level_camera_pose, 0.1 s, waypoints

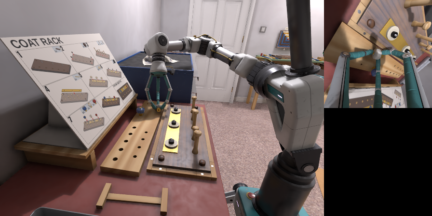R -7 320 696, 2 89 -46, 4 -46 -89, 26, tips 0 -22 199, 16 10 199, -14 9 199. Base. Camera 362, 1 42 91, 100 -3 0
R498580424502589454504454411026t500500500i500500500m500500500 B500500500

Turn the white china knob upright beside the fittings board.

R498578425502589454504454411011t500507498i493496498m508493497 B500499500
